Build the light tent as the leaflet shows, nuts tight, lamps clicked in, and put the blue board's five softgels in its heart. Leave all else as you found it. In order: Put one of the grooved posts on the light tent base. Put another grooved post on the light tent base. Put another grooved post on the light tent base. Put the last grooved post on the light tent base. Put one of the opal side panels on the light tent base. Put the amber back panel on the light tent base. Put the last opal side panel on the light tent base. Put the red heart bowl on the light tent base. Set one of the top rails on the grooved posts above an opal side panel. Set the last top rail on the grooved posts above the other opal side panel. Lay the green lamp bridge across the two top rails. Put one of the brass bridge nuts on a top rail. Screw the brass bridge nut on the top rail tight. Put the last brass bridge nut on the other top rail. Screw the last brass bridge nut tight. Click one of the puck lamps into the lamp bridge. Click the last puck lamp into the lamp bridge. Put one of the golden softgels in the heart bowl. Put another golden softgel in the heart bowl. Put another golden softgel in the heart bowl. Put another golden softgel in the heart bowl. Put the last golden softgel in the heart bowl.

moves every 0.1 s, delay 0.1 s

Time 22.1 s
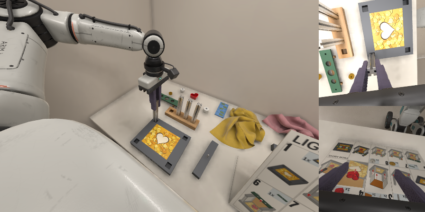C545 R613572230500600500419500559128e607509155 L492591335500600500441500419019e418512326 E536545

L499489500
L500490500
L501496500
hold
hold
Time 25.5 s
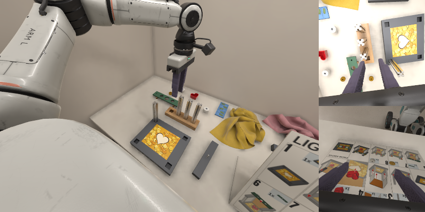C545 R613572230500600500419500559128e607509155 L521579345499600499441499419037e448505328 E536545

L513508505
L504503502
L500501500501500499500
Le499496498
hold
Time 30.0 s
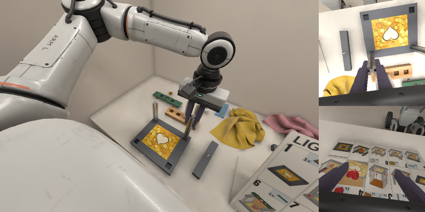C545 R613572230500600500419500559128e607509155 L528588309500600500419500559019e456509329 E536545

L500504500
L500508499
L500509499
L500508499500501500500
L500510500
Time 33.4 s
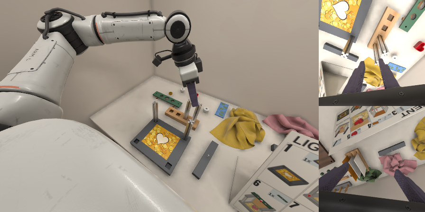C545 R649545255524597509465500594128e602488181 L534576330540591494514501599038e431522333 E536545

R500501500 L504501514498526490500
L503503513497524491500
L502506510497520493500
L502509507497516495500
L501507504499509497500
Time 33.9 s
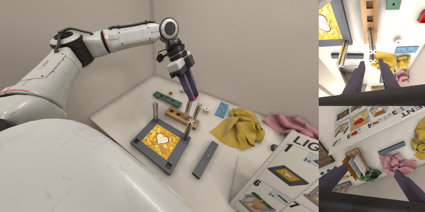C545 R649545255524597509465500594128e602488180 L535578337546583469555501584038e434531334 E536545

hold
hold
hold
L500511500
L500522500500499500500
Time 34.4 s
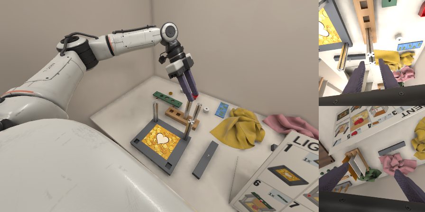C545 R649545255524597509465500594128e602488181 L536581338546582466559500581038e434533335 E536545

L500526500e497509500
L500525500e498508500
L500521500e499507500
L500515500e499506500
L500508500e500503500
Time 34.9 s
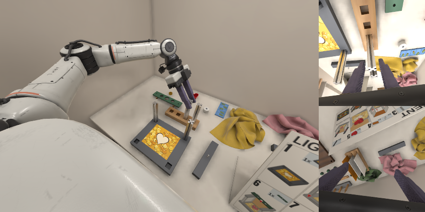C545 R649545255524597509465500594128e602488180 L536592337547582467558500581038e433537335 E536545

Le501498500
hold
L500500500500500500462
hold
hold
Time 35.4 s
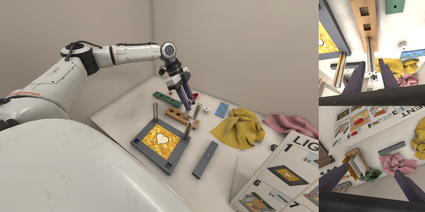C545 R649545255524597509465500594128e602488181 L536594337547582467558500581038e433537335 E536545

hold
hold
hold
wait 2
L500488500
L499475500500501500500
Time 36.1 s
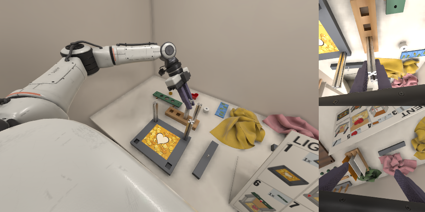C545 R649545255524597509465500594128e602488180 L535592337547582467558500581019e433536335 E536545

L496466498500505500500
L491464494500509500500
L482473491500517500500
L474485488500524500500
L471495486499526500500e502498500
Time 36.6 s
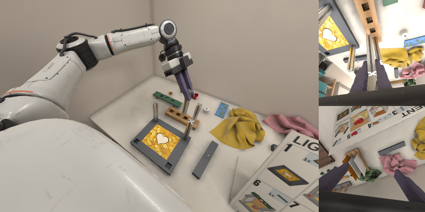C545 R649545255524597509465500594128e602488181 L528577334537582456577499564019e434532335 E536545

L470500484499527501500
L467502481500527501500
L465503477500527500500
L461503473500527500500
L458503469500527501500e488500498
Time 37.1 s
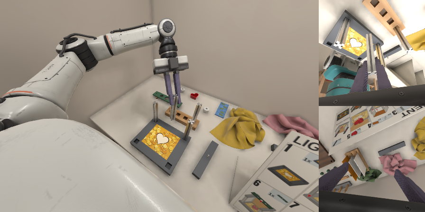C545 R649545255524597509465500594128e602488180 L509578322511582444598500518019e432533334 E536545

L457503468500526501500e485499497
L455503469499526500500e482501496
L454503474499527500500e484502496
R500500500 L453503479499527501500e485502496
L454504484500526501500
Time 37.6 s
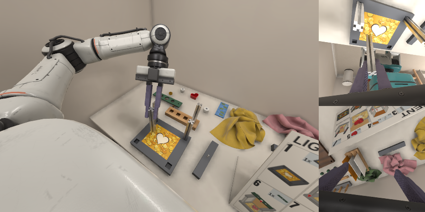C545 R649545255524597509465500594128e602488181 L484579307482582446595500468019e423534332 E536545

L457508489500525501500
L468515493500519501500
L480520496499511500500
L491514498499505500500
hold
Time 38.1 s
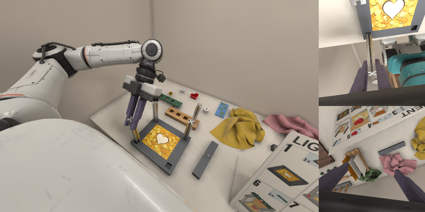C545 R649545255524597509465500594128e602488180 L469587303466582453581499441019e417537330 E536545

hold
hold
L500504500
L500508500
L500509500
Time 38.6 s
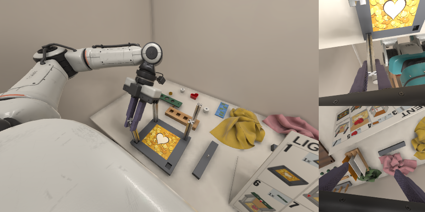C545 R649545255524597509465500594128e602488180 L469589303466582453581500441019e417538330 E536545

L500509500501499500500
L500510500
L500512501
L500508501
hold
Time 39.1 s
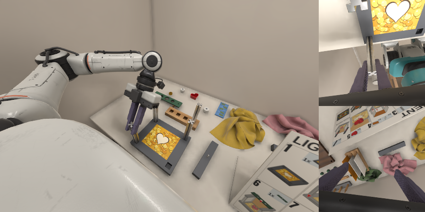C545 R649545255524597509465500594128e602488181 L469593303466582453581500442019e416540330 E536545

hold
L501502501500500500515
hold
hold
hold
hold
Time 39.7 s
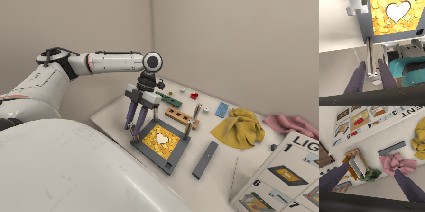C545 R649545255524597509465500594128e602488180 L469594303466582453581500442034e417540330 E536545

hold
L500499500
hold
hold
hold
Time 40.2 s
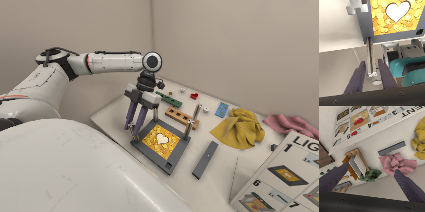C545 R649545255524597509465500594128e602488180 L469594303466582453581500442034e417540330 E536545

L500488500
Re500500501 L500476500e500489500
L500472500e501484500
L502472500500499500504e502483500
L514472504501493499500e506482501
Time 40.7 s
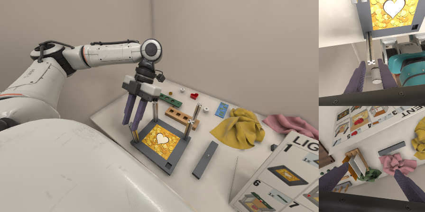C545 R649545255524597509465500594128e602488181 L469582303467582453582500442034e417534330 E536545

L528475508502485499500
L541484512503479499500
L548493516504475499500
L551498518504473498500
L551499520505472498500e518494504
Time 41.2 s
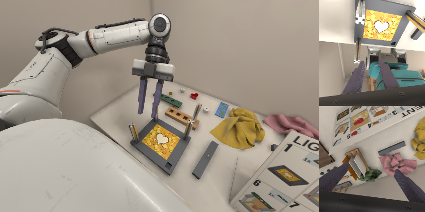C545 R649545255524597509465500594128e602488180 L491574310489586449598500479038e426529333 E536545

L550499523505471499500e518492503
L549499525505470500500e516493502
L548500526506470500500e518493502
L548500525506470501500e518492501
L548499522505469501500e522492501
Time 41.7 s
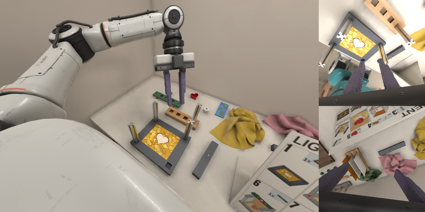C545 R649545255524597509465500594128e602488181 L518573323514590459594501534038e437524334 E536545

L547499519505469502500e522492500
L546502515505469502500e524489499
L544506512505470502500
L533515508504478502500
L520521505503486501500
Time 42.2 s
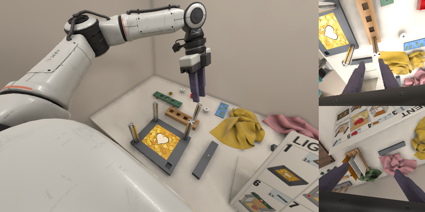C545 R649545255524597509465500594128e602488181 L541576331526594477564501577038e450520334 E536545

L509516503501493500500
L503505501
hold
hold
L499512500
L499522500501499500500
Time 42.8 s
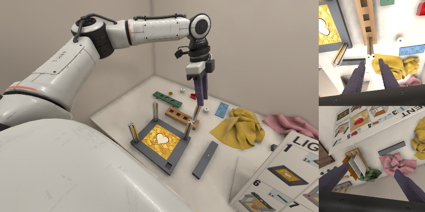C545 R649545255524597509465500594128e602488181 L544580332528594480559500581038e451522334 E536545

L500526501
L500525501500500500500e499507501
L500522500
L500515500
L500508500
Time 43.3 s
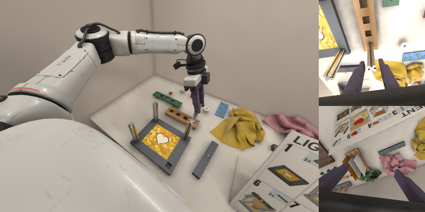C545 R649545255524597509465500594128e602488181 L544593332528594480559500581038e451527335 E536545

hold
hold
L500499500500500500461
hold
hold
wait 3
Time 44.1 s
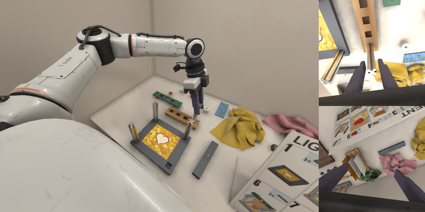C545 R649545255524597509465500594128e602488181 L544594332528594480559500581019e451527335 E536545

hold
hold
L500489500
L500477500
L500467500
L500462500
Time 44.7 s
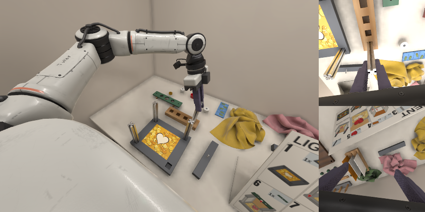C545 R649545255524597509465500594128e602488181 L544588332528594480559500581019e451524334 E536545

L500455500e503479495
L500450500e505476494
L499448497500502500500e506477493
L496451494500506500500e506480493
L489461486500516500500e503487495
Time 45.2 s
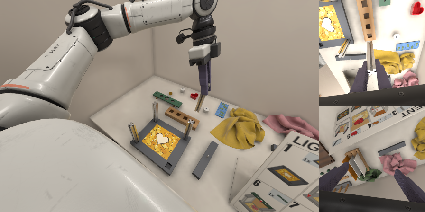C545 R649545255524597509465500594128e602488181 L543561331527594479560500580019e453512331 E536545

L482473478500525500500e500492497
L477487472500529500500
L474497468500531501500
L473497463499532501500
L473492459499532500500e497499500
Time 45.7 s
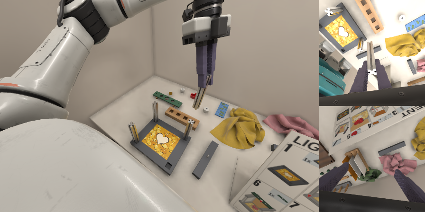C545 R649545255524597509465500594128e602488180 L532551317514594469591499540019e451511331 E536545

L472489456500531500500e498494498
L471489456500530501500e500495498
L471492457499531501500e503496498
L472496458499532501500e506497498
L472504460499532501500e508501500
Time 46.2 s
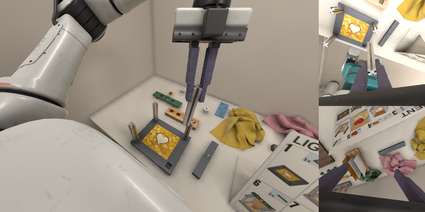C545 R649545255524597509465500594128e602488181 L516547293494594467598500482019e451509330 E536545

L474512464499529500500e508505501
L481523474499522500500e506510503
L489531484499514501500e505514505
L494535491499507501500e503516505
L498536496500503500500e500516505
